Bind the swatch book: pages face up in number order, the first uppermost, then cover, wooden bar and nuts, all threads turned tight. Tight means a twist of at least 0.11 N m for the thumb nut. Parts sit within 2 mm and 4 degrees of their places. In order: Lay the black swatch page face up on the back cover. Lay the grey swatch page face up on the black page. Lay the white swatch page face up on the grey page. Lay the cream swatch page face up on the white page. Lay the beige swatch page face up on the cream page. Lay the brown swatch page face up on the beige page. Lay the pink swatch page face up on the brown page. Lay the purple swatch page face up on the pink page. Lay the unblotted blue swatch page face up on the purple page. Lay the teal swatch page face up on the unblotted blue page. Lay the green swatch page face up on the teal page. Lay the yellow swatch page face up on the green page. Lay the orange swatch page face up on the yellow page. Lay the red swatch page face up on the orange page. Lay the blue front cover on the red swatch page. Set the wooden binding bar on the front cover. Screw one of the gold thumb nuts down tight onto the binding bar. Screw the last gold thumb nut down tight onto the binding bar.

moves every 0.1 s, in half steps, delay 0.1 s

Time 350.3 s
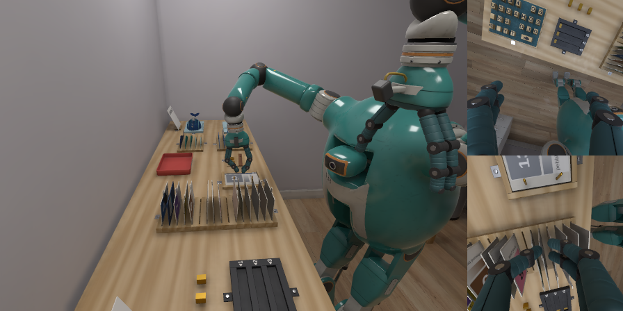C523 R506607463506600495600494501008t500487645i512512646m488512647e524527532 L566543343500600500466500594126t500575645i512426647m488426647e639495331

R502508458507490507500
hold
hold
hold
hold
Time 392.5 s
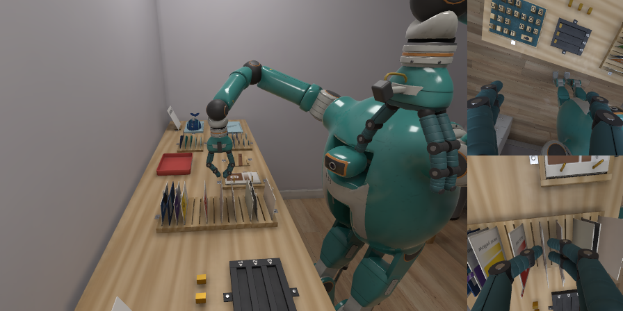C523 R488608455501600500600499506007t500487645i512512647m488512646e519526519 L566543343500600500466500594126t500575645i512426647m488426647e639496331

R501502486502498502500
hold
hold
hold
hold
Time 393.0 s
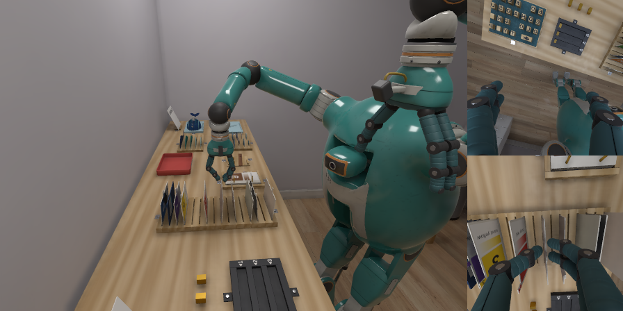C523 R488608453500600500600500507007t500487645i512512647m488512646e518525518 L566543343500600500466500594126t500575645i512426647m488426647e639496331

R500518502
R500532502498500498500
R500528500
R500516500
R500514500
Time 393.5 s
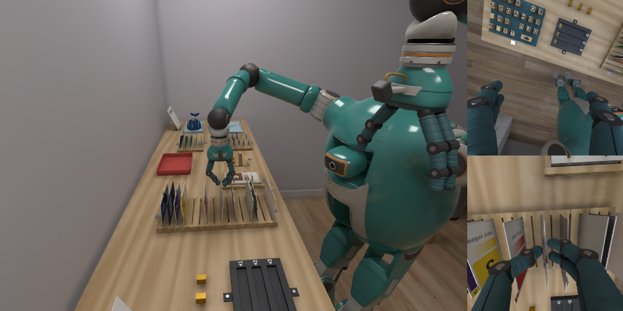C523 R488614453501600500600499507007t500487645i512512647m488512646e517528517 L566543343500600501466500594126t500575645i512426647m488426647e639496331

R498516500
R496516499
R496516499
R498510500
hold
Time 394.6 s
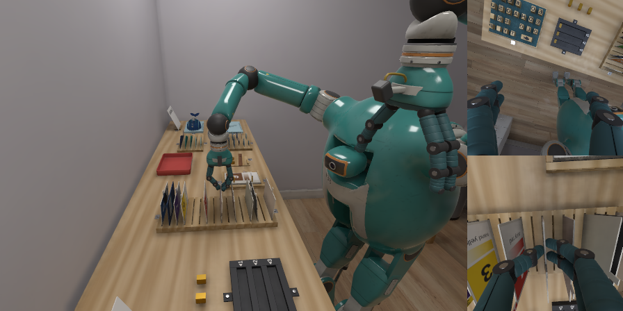C523 R487617453501600500600499507000t500491646i512507647m488508647e516530516 L566543343500600501466500594126t500575645i512426647m488426647e639496331

R500492500t500512494i500491495m500492496
R500484500t500516491i500488493m500488493
R500476500m500489494
R500472502t500515492i500488494m500488494
R498472500m500488495
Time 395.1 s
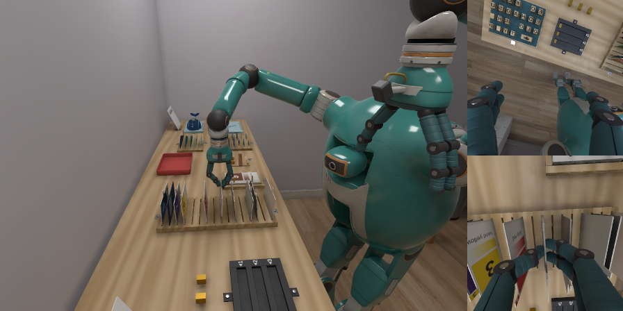C523 R487612453501600500600499507000t500493645i512506646m488507646e517528517 L566543343500600501466500594126t500575645i512426647m488426647e639496331

R498480500
R500492500
hold
hold
hold
R499460504500498500500
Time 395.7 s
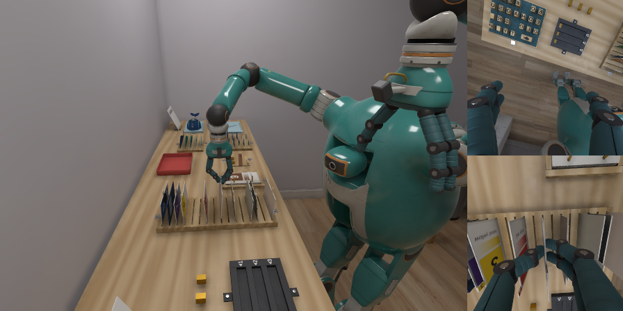C523 R487610453501600500600499507000t500493645i512506646m488507646e517527518 L566543343500600501466500594126t500575645i512426647m488426647e639496331

R498418512502498502500e522460514
R496398532
R498404551498502498500
R500428563490512488500
R503454568482524478500
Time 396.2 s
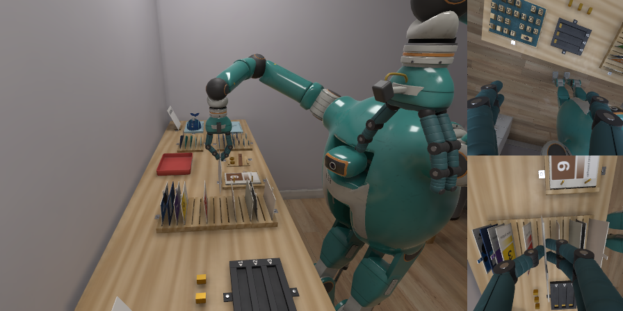C523 R487587463503600497600497504000t500493645i512506646m488507646e525520528 L566543343500600501466500594126t500575645i512426647m488426647e639495331

R510474565477532471500
R517484560476536469500
R522494564476536469500
R526500566476536469500
R530508567476534469500
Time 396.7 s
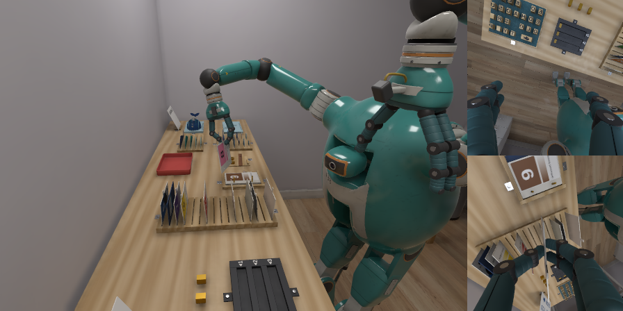C523 R492583481525592469591467477000t500493645i512506646m488507646e536526546 L566543343500600501466499594126t500575645i512426647m488426647e639496331

R533514568476534469500
R537518571475536471500
R537522571475536471500
R537528569474534468500
R538534567474534468500
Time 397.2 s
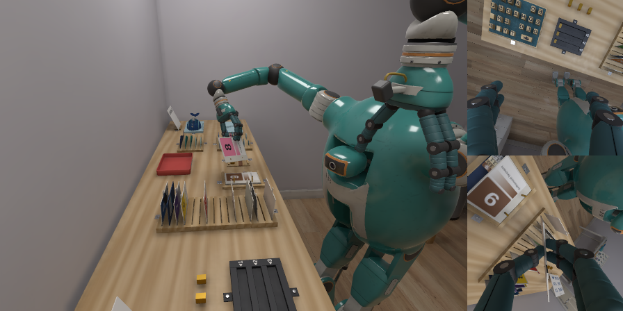C523 R503588500533571438566436462000t500493645i512506646m488507646e553532560 L566543343500600501466499594126t500575645i512426647m488426647e639496331

R536540564476536469500
R535544562476536469500
R533550558476534469500
R530554553474534468500
R526560546473536470500
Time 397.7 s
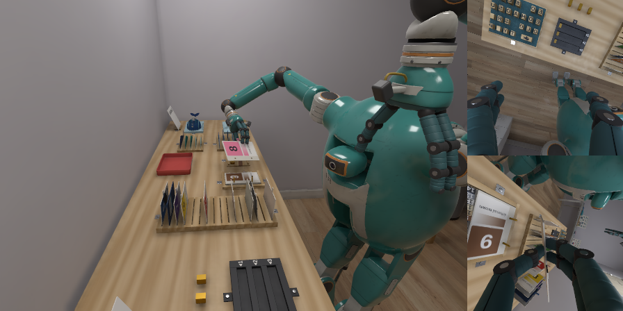C523 R512601516526543414530411465000t500493645i512506646m488507646e560535565 L566543343500600501466500594126t500575645i512426647m488426647e639496331

R521566539475536471500
R516568532481532474500
R509568524484526478500e455546491
R503564515490514488500
R502560509495506495500
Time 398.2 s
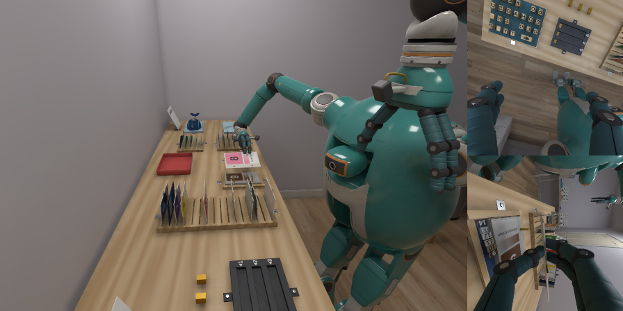C523 R516618524509523403503403477000t500493645i512506646m488507646e550544562 L566543343500600501466500594126t500575645i512426647m488426647e639495331

R502534502
hold
hold
R500500500
hold
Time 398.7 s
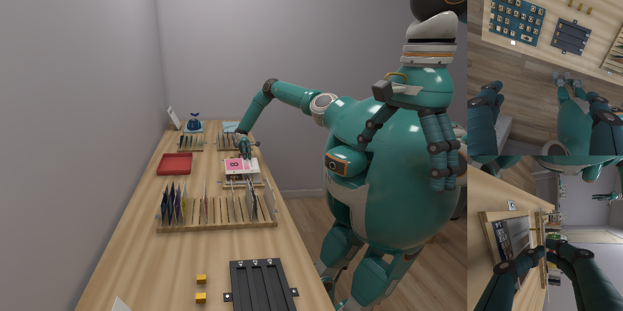C523 R516623524509523403503403478000t500493645i512506646m488507646e548547561 L566543343500600501466500594126t500575645i512426647m488426647e639495331

R502502492500502500500
R504502478500506500500
R505502474
R502502482
R500506490
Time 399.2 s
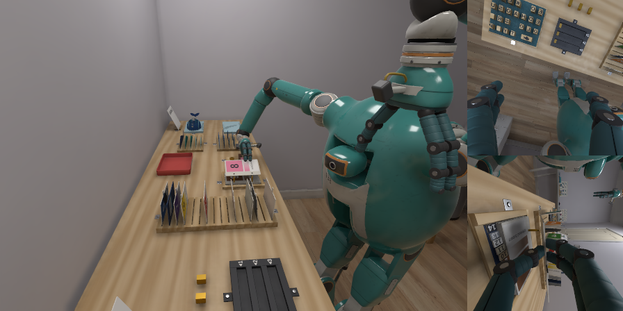C523 R517623520506523403502403478000t500493645i512506646m488507646e549546562 L566543343500600501466500594126t500575645i512426647m488426647e639495331

R501510496
R500512500
R500512502
R500516500
R500520500
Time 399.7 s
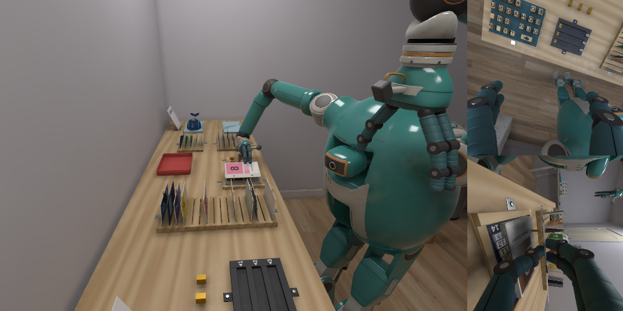C523 R517627520506523403502403478000t500493645i512506646m488507646e547549561 L566543343500600501466500594126t500575645i512426647m488426647e639495331

R500522500
R500524500
R500518500
Rt500514493m500487494
R500502500
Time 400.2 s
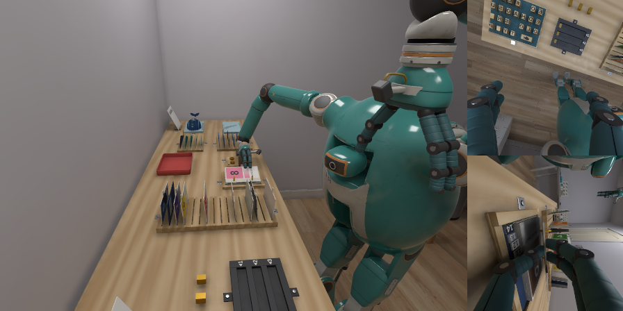C523 R517632519507522403502403478000t500493645i512506646m488506646e545553560 L566543343500600501466500594126t500575645i512426647m488426647e639495331

hold
hold
R500498500t500507497i500494498m500493497
R500496502t500501500i500499500m500499500
R500496510t500499500i500502500m500502500
R498494520t500498500i500503500m500503500
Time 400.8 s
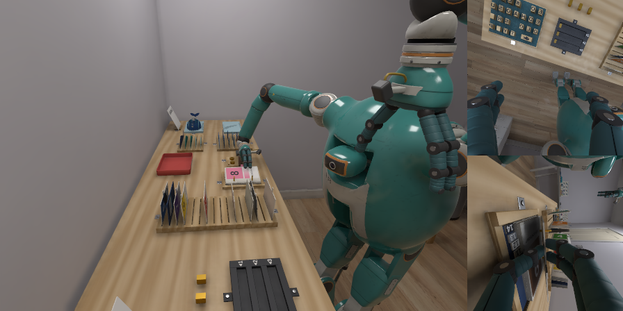C523 R517631520507522403502403478000t500491646i512507647m488507647e545552560 L566543343500600501466500594126t500575645i512426647m488426647e639495331

R498490530t500497499i500504499m500504499
R496482530502498502500t500501499i500499499m500499499
R487464514510488512500t500498500i500502500m500502500
R477448493518476522500m500502500
R467450479524468525500t500497500
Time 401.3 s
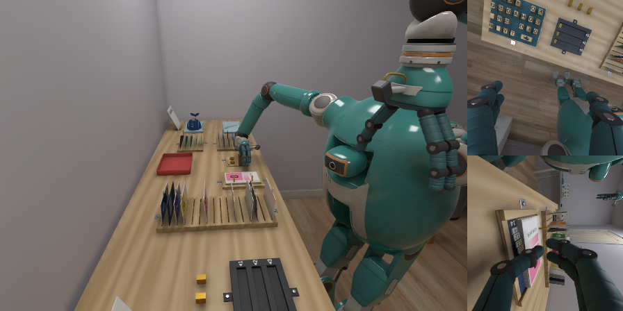C523 R514625525511528405510404473003t500489645i512510646m488510646e548546561 L566543343500600500466500594126t500575645i512426647m488426647e639495331

R459460469523466527500t500498500i500502500
R449466459523466527500
R442468452525466527500i500501500
R438470445525466529500
R432472440525466529500
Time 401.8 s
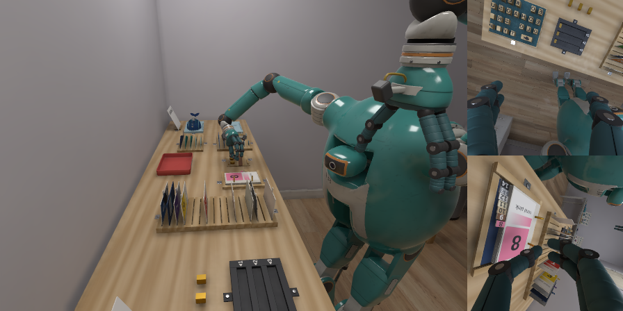C523 R501615515528554421544419460008t500487645i512512646m488512646e545540559 L566543343500600500466500594126t500575645i512426647m488426647e639495331

R427476435525466527500
R424480430525466527500
R423482426523466529500
R423484424523468529500
R424486422525468527500
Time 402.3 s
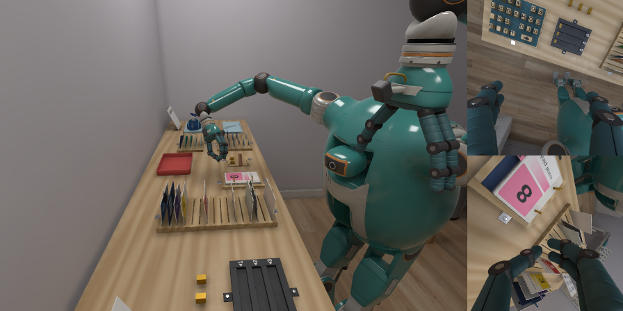C523 R480609496532578446575445464008t500487645i512512646m488512646e529539544 L566543343500600500466500594126t500575645i512426647m488426647e639495331

R426490420525466527500
R428492420523466529500e445488406
R432494421523468529500
R438496422525468529500
R445500426525468529500
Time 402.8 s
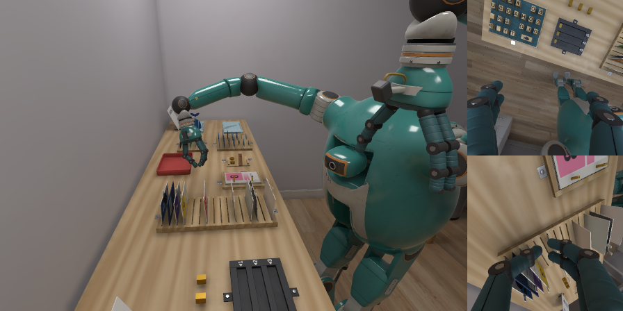C523 R460606475521595476595474482008t500487645i512512646m488512646e514537517 L566543343500600500466500594126t500575645i512426647m488426647e639495331

R453502429525466529500
R461504431523468527500
R470508433516476522500
R480512437509486514500
R489508461505494507500
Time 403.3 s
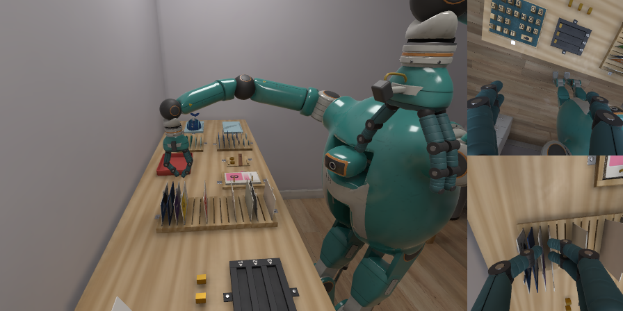C523 R449607456502600498600498506008t500487645i512512646m488512646e510538496 L566543343500600500466500594126t500575645i512426647m488426647e639495331

R496502487
hold
hold
R504520501
R506538499500498500500
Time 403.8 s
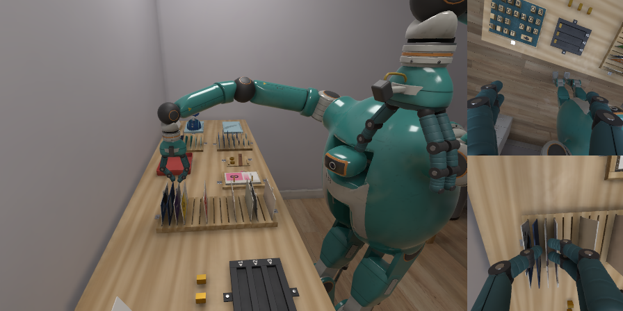C523 R448608453500600500600500507008t500487645i512512646m488512646e510539494 L566543343500600500466500594126t500575645i512426647m488426647e639495331

R504534493
R503518486
R502514480
R504516480
R503516486
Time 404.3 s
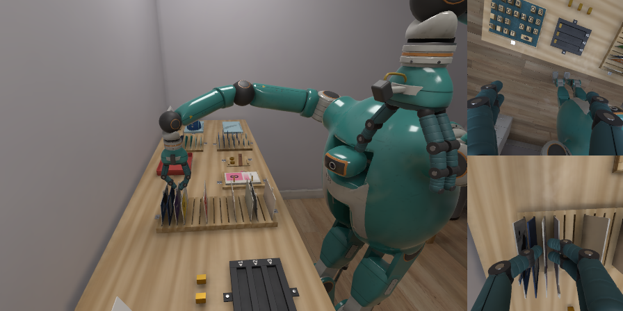C523 R449615449500600500600500508008t500487645i512512646m488512646e509542492 L566543343500600501466500594126t500575645i512426647m488426647e639495331

R501514494
hold
Rm500501501
Rt500498501
Rt500502501i500497501m500498501
Rt500503501i500496501m500496501
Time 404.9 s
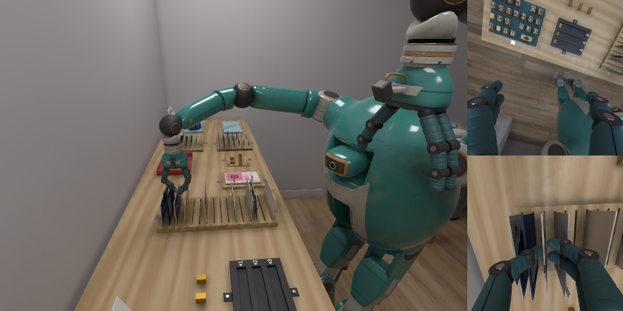C523 R449617448500600500600500508006t500488645i512511646m488511646e509543491 L566543343500600501466500594126t500575645i512426647m488426647e639495331

Rt500504500m500495500
R500504500t500505500i500495500m500495500
Rt500503499i500497499m500497499
Rt500508496i500493496m500493496
Rt500514492i500489494m500489494
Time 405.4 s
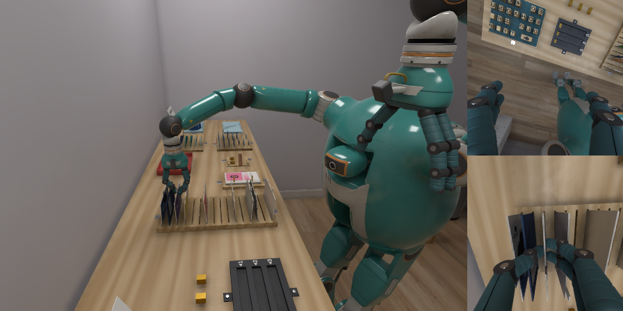C523 R450618448500600500600500508000t500492646i512507647m488507647e509543491 L566543343500600501466500594126t500575645i512426647m488426647e639495331

Rt500515492i500488494m500488494
R500498500
R500494500
R500488500
R500480500
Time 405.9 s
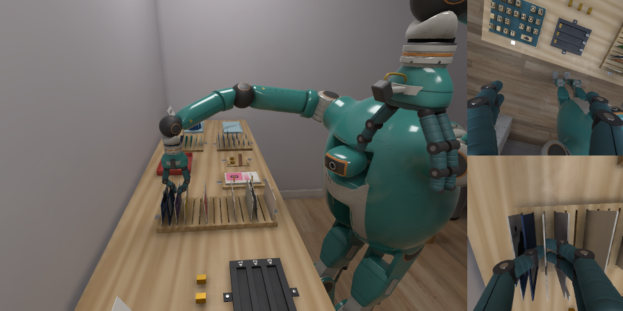C523 R450617448500600500600500508000t500493645i512507646m488506646e509543491 L566543343500600501466500594126t500575645i512426647m488426647e639495331

R500474500
R500472500
R500474500
R500486500
R500496500
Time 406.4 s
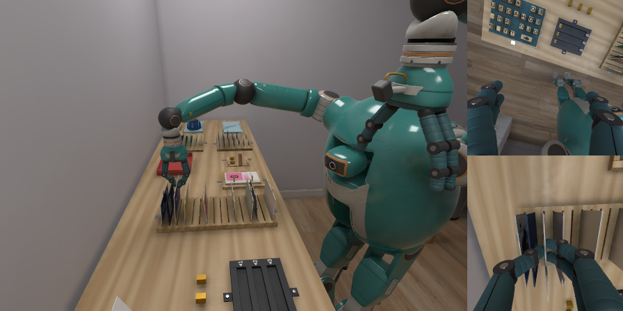C523 R450610448500600500600500508000t500493645i512507646m488506646e510539492 L566543343500600501466500594126t500575645i512426647m488426647e639495331

hold
hold
R497460504
R496418509500500498500
R496398530e512448511
R498404553498502498500
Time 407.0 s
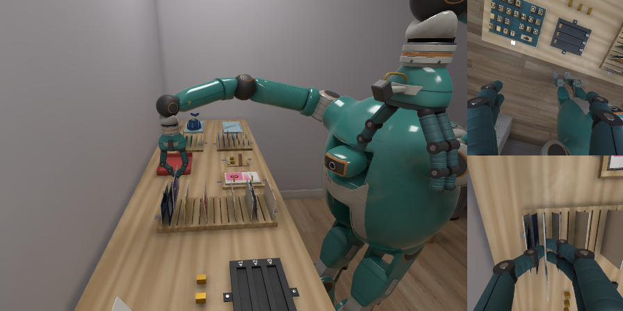C523 R449596451501600500600499508000t500493645i512507646m488506646e511532493 L566543343500600501466500594126t500575645i512426647m488426647e639495331

R503424566490514488500
R515452570482526478500
R527476569477532473500
R540486567475534471500
R553494570476536469500
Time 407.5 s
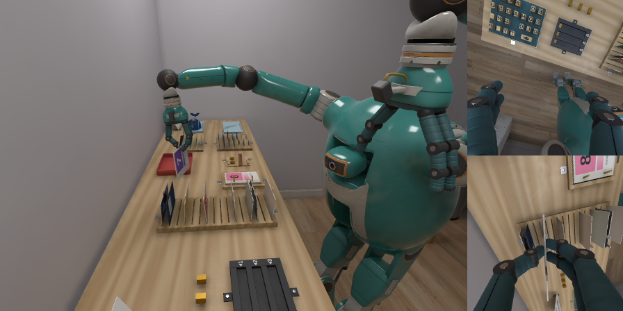C523 R455583469517597481597480487000t500493645i512507646m488506646e514529510 L566543343500600501466500594126t500575645i512426647m488426647e639496331

R561500571476536469500
R569506573476536469500
R577512574474536468500
R581518577474536468500
R582522578474534468500
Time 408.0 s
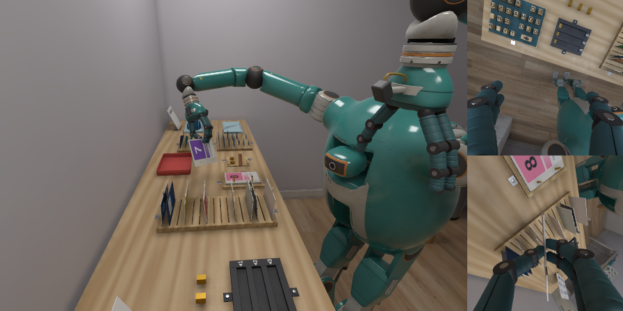C523 R475585489532580450578448465000t500493645i512507646m488506646e528533541 L566543343500600501466499594126t500575645i512426647m488426647e639496331

R585526576474534468500
R583532574476536469500
R582538571476536469500
R578544569474536468500
R571548563473536470500
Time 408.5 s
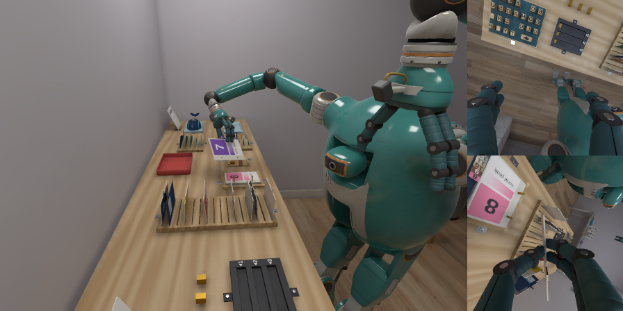C523 R498595509529555422544420461000t500493645i512507646m488506646e550536560 L566543343500600501466499594126t500575645i512426647m488426647e639496331

R566554558473534470500
R557560552474534468500
R546564544476536469500
R532568535479532473500
R521568527484526478500
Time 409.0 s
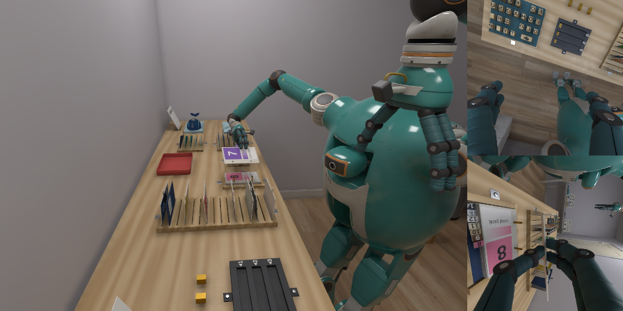C523 R512611522512528405508404473000t500493645i512507646m488506646e554540563 L566543343500600501466500594126t500575645i512426647m488426647e639496331

R511564514490514488500
R505554507
R500532502500500500500
hold
R500500498500500500500
